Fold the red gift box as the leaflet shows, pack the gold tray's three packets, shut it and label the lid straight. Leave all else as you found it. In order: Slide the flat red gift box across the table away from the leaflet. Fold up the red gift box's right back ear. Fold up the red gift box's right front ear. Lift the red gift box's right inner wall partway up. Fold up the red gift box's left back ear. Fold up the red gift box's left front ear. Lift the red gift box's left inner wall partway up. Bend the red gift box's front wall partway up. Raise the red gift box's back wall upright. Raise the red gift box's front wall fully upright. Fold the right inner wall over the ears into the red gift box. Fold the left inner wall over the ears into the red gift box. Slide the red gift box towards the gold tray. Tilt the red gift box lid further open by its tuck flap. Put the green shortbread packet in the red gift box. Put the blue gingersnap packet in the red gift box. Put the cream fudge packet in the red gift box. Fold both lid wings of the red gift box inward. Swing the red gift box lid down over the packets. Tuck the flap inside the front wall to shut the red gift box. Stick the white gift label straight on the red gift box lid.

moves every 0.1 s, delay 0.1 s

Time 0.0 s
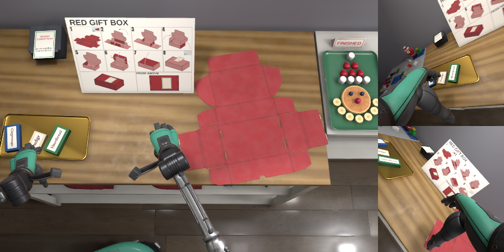C571 R477779329499600500469500595096t515488623i521606624m504606625r487607622l472604602e521729228 L383786318500600500533500406096t515512623i521394624m504394625r487393622l472396602e314750259

hold
R500496499e503502500 L500495499e502509501
R501488499e507503501 L501487499501500500500e506520502
R501479499501500500500e509499502 L501479499e511524501
R501477499e509493504 L500477499e515522499
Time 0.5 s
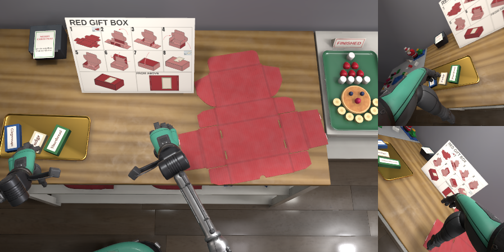C571 R477775329499600500469500595096t515488623i521606624m504606625r487607622l472604602e522730229 L383783318500600500533500406096t515512623i521394624m504394625r487393622l472396602e315754260

R500481499500500500500e507489505 L500481500e517521497
R499491500e504492505 L499491501e519526497
R499499502 L499500502e515525499
Le508515500
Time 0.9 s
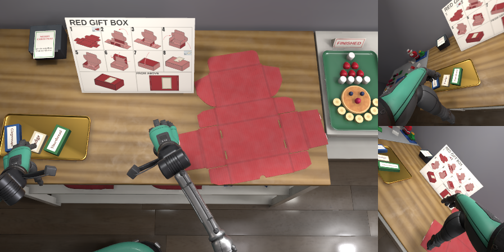C571 R478769329499600500469499595096t515488623i521606624m504606625r487607622l472604602e525727230 L383776317500600500533500405096t515512623i521394624m504394625r487393622l472396602e321763259

hold
R500498500500500500500 L500498499500500500500
hold
B499499500
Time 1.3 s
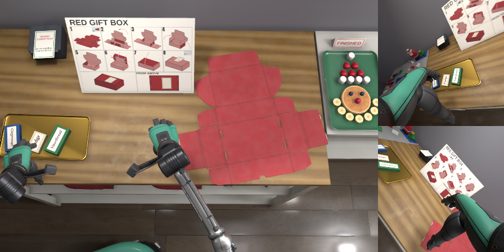C571 R477770329499600500469500595096t515488623i521606624m504606625r487607622l472604602e525727231 L383777318500600500533500406096t515512623i521394624m504394625r487393622l472396602e323767259

B498494498
B496488496
B494481494
B491475493
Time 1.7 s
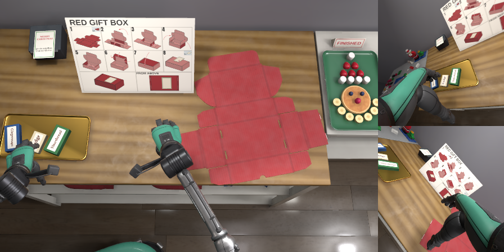C571 R481769329499600500469500595096t515488623i521606624m504606625r487607622l472604602e528727230 L386777318500600500532500405096t515512623i521394624m504394625r487393622l472396602e326767259

B489468491
B487464489
B486460488
B485457487
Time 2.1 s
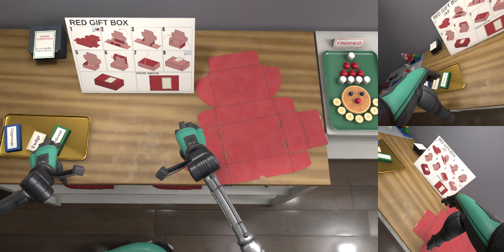C571 R499769327499600500472500596096t515488623i521606624m504606625r487607622l472604602e541727227 L404777318500600500529500404096t515512623i521394624m504394625r487393622l472396602e340767261

B485454486
B484453485
B483452485
R500499499 B483452486
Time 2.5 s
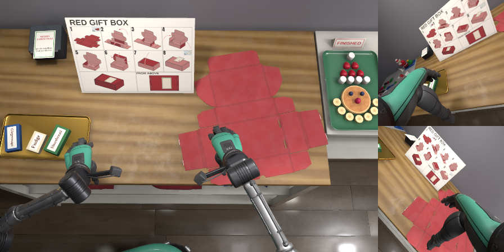C571 R524770323499600500476500597096t515488623i521606624m504606625r487607622l472604602e561727221 L429777318500600500526500403096t515512623i521394624m504394625r487393622l472396602e362767263

B484453486
B485456487
B486459488
B487463489
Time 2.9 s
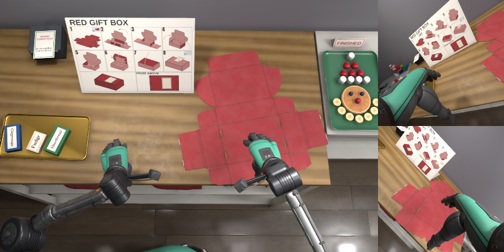C571 R549769317499600500480500598096t515488623i521606624m504606625r487607622l472604602e582727215 L454777316500600500522500402096t515512623i521394624m504394625r487393622l472396602e385767265

B489468490
B491474492
B493480494
B495486496
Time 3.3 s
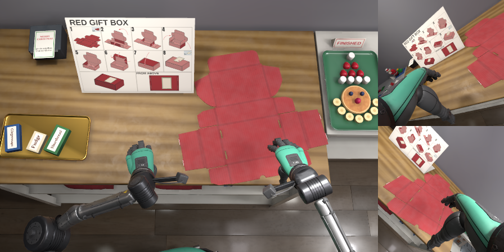C571 R565769313499600500482500598096t515488623i521606624m504606625r487607622l472604602e597727210 L470777315500600500519500402096t515512623i521394624m504394625r487393622l472396602e401767265

B497492498
B499496499
B499493498
B498487496
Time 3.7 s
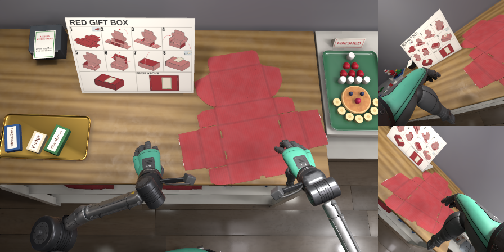C571 R569769312499600500483500598096t515488623i521606624m504606625r487607622l472604602e602727208 L474777315500600500519500402096t515512623i521394624m504394625r487393622l472396602e406767265

B496478493
B495472491
B494465490
B493461489
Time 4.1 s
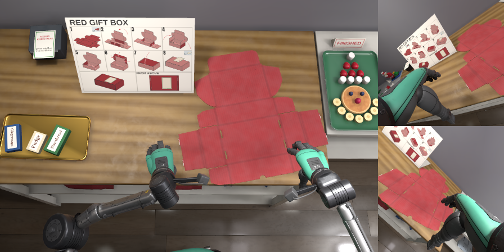C571 R580769311499600500485500599096t515488623i521606624m504606625r487607622l472604602e610727206 L485777315500600500517500401096t515512623i521394624m504394625r487393622l472396602e415767266

B492456487
B491453486
B490450485
B490449485
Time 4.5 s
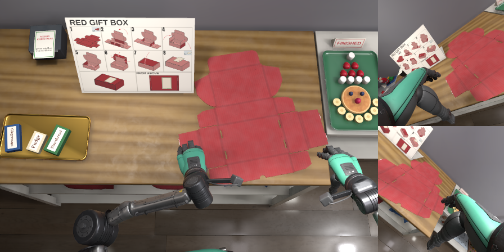C571 R603769307499600500488500599096t515488623i521606624m504606625r487607622l472604602e628727201 L508777314500600500513500401096t515512623i521394624m504394625r487393622l472396602e435767269

B490449485
L500500500 B491449485
B491451485
B491453486
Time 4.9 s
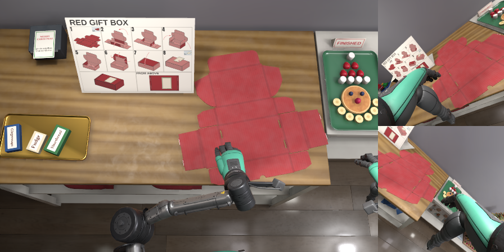C571 R629769301499600500493500600096t515488623i521606624m504606625r487607622l472604602e649727194 L535777313500600500509500400096t515512623i521394624m504394625r487393622l472396602e459767270

B492457487
B493461489
B494467490
B495473492
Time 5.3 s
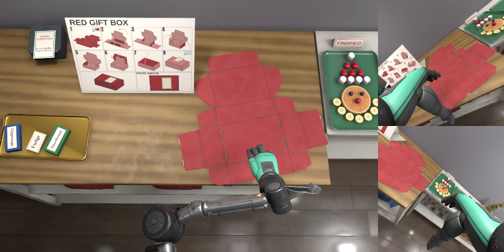C571 R651769295499600500496500600096t515488623i521606624m504606625r487607622l472604602e667727188 L557777310500600500505500400096t515512623i521394624m504394625r487393622l472396602e481767271

B496480494
B498487496
hold
hold
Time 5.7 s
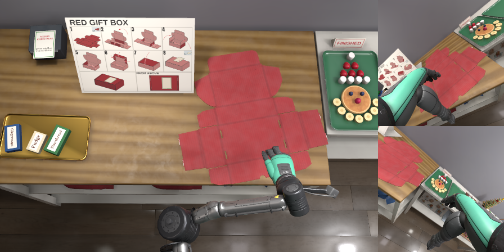C571 R660769293499600500498500600096t515488623i521606624m504606625r487607622l472604602e676727184 L567777309500600500504500400096t515512623i521394624m504394625r487393622l472396602e491767271

hold
hold
hold
hold
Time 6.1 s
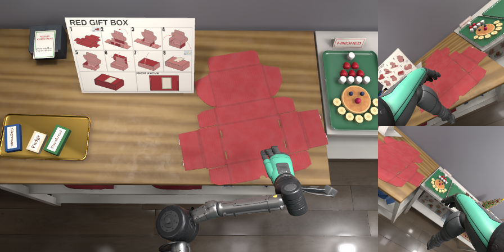C571 R659769293499600500498500600096t515488623i521606624m504606625r487607622l472604602e676727184 L566777309500600500504500400096t515512623i521394624m504394625r487393622l472396602e491767271

hold
R498500503501498500500
R495500508502496499500
R493500514503493499500
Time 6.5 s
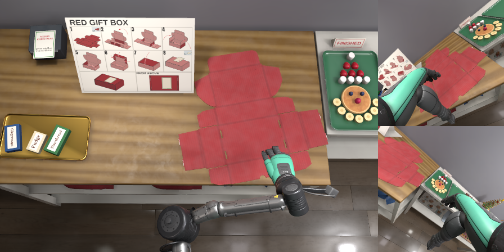C571 R659769294499600501496499600096t515488623i521606624m504606625r487607622l472604602e676727185 L566777309500600500504500400096t515512623i521394624m504394625r487393622l472396602e491767271

R490501520504490499500
R487502526505487499500
R483503531507485498500
R479503535509483498500
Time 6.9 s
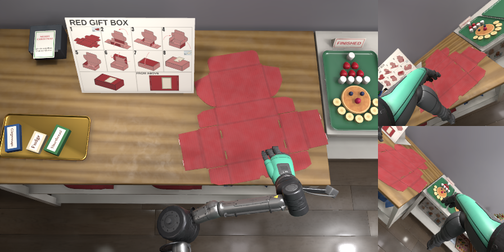C571 R655770303500600507481493598096t515488623i521606624m504606625r487607622l472604602e679732192 L566777309500600500504500400096t515512623i521394624m504394625r487393622l472396602e491767271

R475504537510482498500
R472505540511481498500
R469506542513481499500
R466506543514481500500
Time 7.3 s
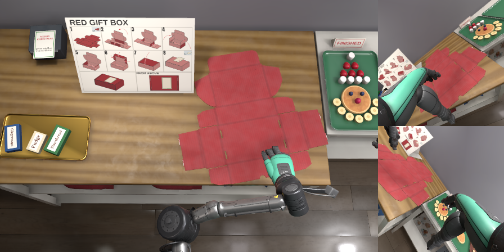C571 R644772319499598521456481588096t515488623i521606624m504606625r487607622l472604602e682744207 L566777309500600500504500400096t515512623i521394624m504394625r487393622l472396602e491767271

R464508541514483500500
R462509540514484500500e485541540
R461510537514485501500e481542537
R461511535514487502500e477541535
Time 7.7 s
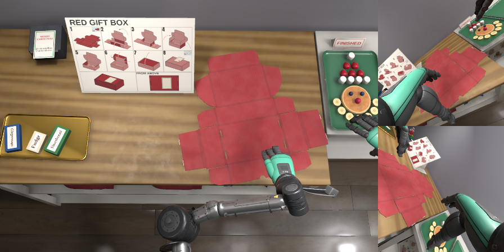C571 R629776337492592538437466570096t515488623i521606624m504606625r487607622l472604602e679760224 L566777309500600500504500400096t515512623i521394624m504394625r487393622l472396602e491767271

R461511532513489502500e474538531
R462512528512491502500e472535527
R464512524511492502500e472531522
R467512520509493502500e473528518
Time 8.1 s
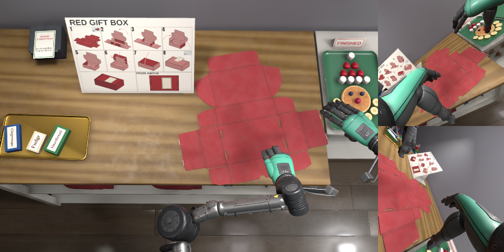C571 R613781350483584551429454553096t515488623i521606624m504606625r487607622l472604602e668775238 L566777309500600500504500400096t515512623i521394624m504394625r487393622l472396602e491767271

R471510516508495502500e474524515
R475509513506496501500e478519511
R480507509505497501500e482514508
R486505506504498501500e487510505
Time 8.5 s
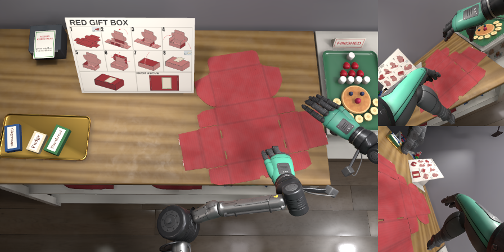C571 R602785357478579557426448543096t515488623i521606624m504606625r487607622l472604602e658785245 L566777309500600500504500400096t515512623i521394624m504394625r487393622l472396602e491767271

R492502503e493506502
R497501501
hold
hold
hold
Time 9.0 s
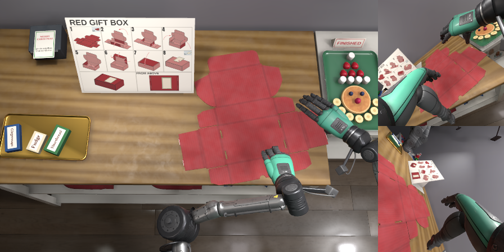C571 R599786358476577559426446540096t515488623i521606624m504606625r487607622l472604602e654788246 L566777309500600500504500400096t515512623i521394624m504394625r487393622l472396602e491767271

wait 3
R499499499
hold
hold
R500500500
hold
L499501501499502500500
L497505504498506499500
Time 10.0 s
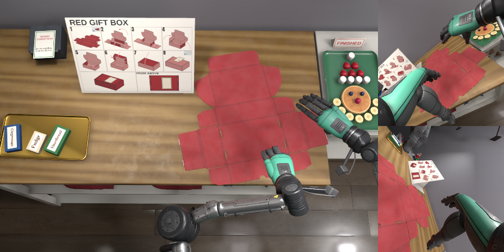C571 R598786358476577559426446540096t515488623i521606624m504606625r487607622l472604602e654788246 L566777309500600500503500400096t515512623i521394624m504394625r487393622l472396602e491767271

L493511509496511497500
L488516514494516494500
L483519517495521492500
L478520520498524489500
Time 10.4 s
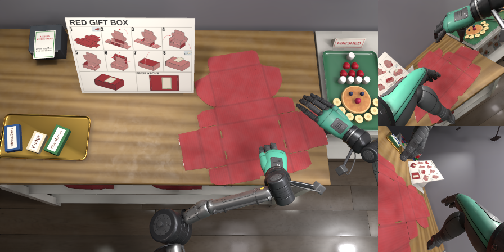C571 R599786358476577559426446540096t515488623i521606624m504606625r487607622l472604602e654788246 L563782313505600493485493401096t515512623i521394624m504394625r487393622l472396602e486770269

L472519523502525487500
L465516526507524485500e455520472
L458512527514521484500e453517468
L451506529519516485500e454514464
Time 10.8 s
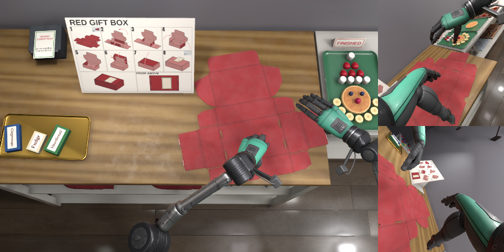C571 R599786358476577559426446540096t515488623i521606624m504606625r487607622l472604602e654788246 L552789323520598493452504412096t515512623i521394624m504394625r487393622l472396602e470779261

L445502529523511487500e459511463
L442496527525506490500e463506464
L443494523525502494500e468503466
L447492520523499497500e474499471
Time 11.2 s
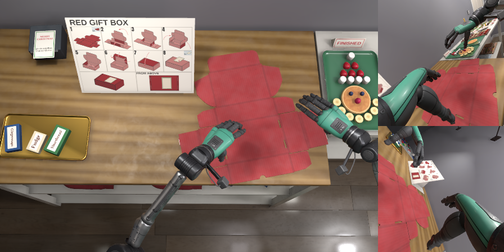C571 R598786358476577559426446540096t515488623i521606624m504606625r487607622l472604602e654788246 L530789336537591520444539427096t515512623i521394624m504394625r487393622l472396602e453783247

L455491516519497499500e481497477
L467493511514497501500e487498483
L482496505508498501500e493499491
L493499502
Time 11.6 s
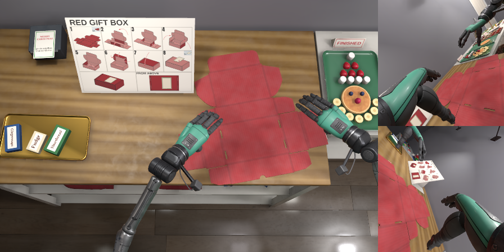C571 R598786358476577559426446540096t515488623i521606624m504606625r487607622l472604602e654788246 L514786343537582543447557437096t515512623i521394624m504394625r487393622l472396602e445782237

hold
hold
hold
hold
Le508512500
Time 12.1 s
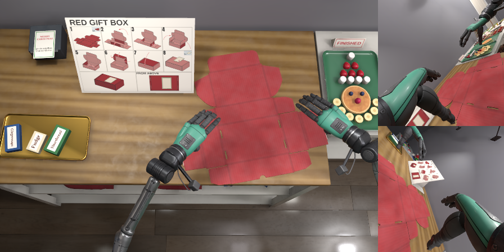C571 R598786358476577559426446540096t515488623i521606624m504606625r487607622l472604602e654788246 L513786343537582544447557437096t515512623i521394624m504394625r487393622l472396602e444782236

L500499500e517524501
Le523530501
Le526530502
L500499500501499500500e529528503
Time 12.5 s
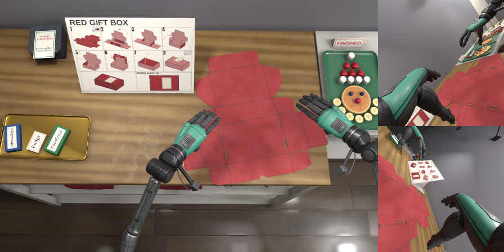C571 R598786358476577559426446540096t515488623i521606624m504606625r487607622l472604602e654788246 L513786343537582543447557437096t515512623i521394624m504394625r487393622l472396602e449790237

L499499500e531527503
Le534524505
Le533520505
L500500500
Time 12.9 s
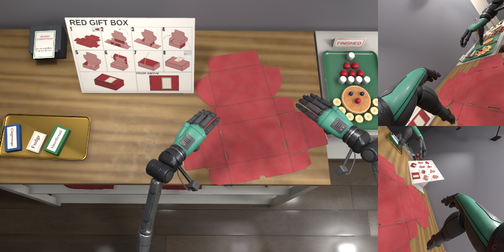C571 R598786358476577559426446540096t515488623i521606624m504606625r487607622l472604602e654788246 L513786343537582544447558438096t515512623i521394624m504394625r487393622l472396602e462801237

Le509504502
hold
hold
hold
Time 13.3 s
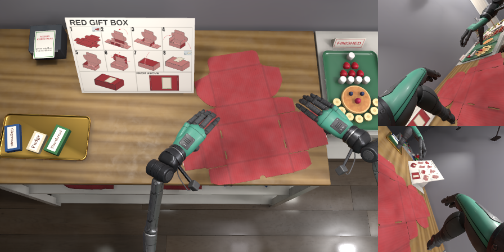C571 R598786358476577559426446540096t515488623i521606624m504606625r487607622l472604602e654788246 L513786343537582544447558438096t515512623i521394624m504394625r487393622l472396602e468804238

R500506507t500504501i500496501m500496500r500496500l500497502 L499506507t500496501i500504501m500504500r500505500l500503502
R499512514501499501500t500510501i500490501m500490500r500490500l500493504 L497512514501500499500t500490501i500510501m500510500r500510500l500507504
R498516519502499502500t500511501i500488501m500488500r500488500l500491504 L496516518t500489501i500512501m500512500r500512500l500509505
R499515519t500513500i500488500m500488500r500488500l501491504 L496516518502500499500t500487500i500512500m500512500r500512500l501509504
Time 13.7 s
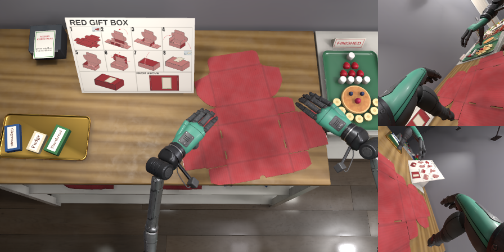C571 R598789361475576560426445539088t515495624i521598626m504599625r488599622l472599605e652789248 L512789347538581545448559438088t515505624i521402626m504401625r488401622l472400605e468804239

R500514518502500502500t500512500i500489500m500488500r500488500l501492503 L496515518502500499500t500488500i500511500m500512500r500512500l501510503
R500514518t500508500i500495500m500493500r500494500l500492502 L496515517502500498500t500496500i500499500m500503500r500506500
R499515518502499502500t500512500i500494500m500496500r500494500l500493501 L496515518t500488500i500506500m500504500r500506500l500506501
R499515518t500502500i500499500m500498500r500498500l500497500 L496515518502499499500t500498500i500502500r500502500
